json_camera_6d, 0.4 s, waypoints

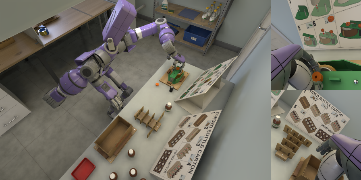R -126 56 827, 3 59 81, 80 47 -38, 96, tips 15 -12 123, 21 106 124, 4 106 125, -13 107 122. L 337 -175 1156, 2 60 80, -100 -3 5, 18, tips 15 -31 124, 23 -64 124, 6 -64 125, -10 -42 56. Base. Camera 935, -3 -59 -81
{"right": {"position": [-0.126, 0.056, 0.827], "rotation": [0.601, -0.656, 0.456, 0.798, 0.471, -0.376], "gripper": 0.096, "thumb": [0.015, -0.012, 0.123], "index": [0.021, 0.106, 0.124], "middle": [0.004, 0.106, 0.125], "ring": [-0.013, 0.107, 0.122]}, "left": {"position": [0.337, -0.175, 1.156], "rotation": [-0.057, 0.801, -0.596, -0.998, -0.033, 0.052], "gripper": 0.018, "thumb": [0.015, -0.031, 0.124], "index": [0.023, -0.064, 0.124], "middle": [0.006, -0.064, 0.125], "ring": [-0.010, -0.042, 0.056]}, "base": [0.000, 0.000, 0.000]}

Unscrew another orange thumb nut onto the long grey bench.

{"right": {"position": [-0.126, 0.057, 0.827], "rotation": [0.601, -0.657, 0.455, 0.798, 0.471, -0.375], "gripper": 0.096, "thumb": [0.015, -0.012, 0.123], "index": [0.021, 0.106, 0.124], "middle": [0.004, 0.106, 0.125], "ring": [-0.013, 0.107, 0.122]}, "left": {"position": [0.339, -0.174, 1.156], "rotation": [0.789, 0.482, -0.382, -0.614, 0.649, -0.450], "gripper": 0.003, "thumb": [0.018, -0.057, 0.114], "index": [0.022, -0.053, 0.121], "middle": [0.006, -0.051, 0.119], "ring": [-0.010, -0.042, 0.056]}, "base": [0.000, 0.000, 0.000]}
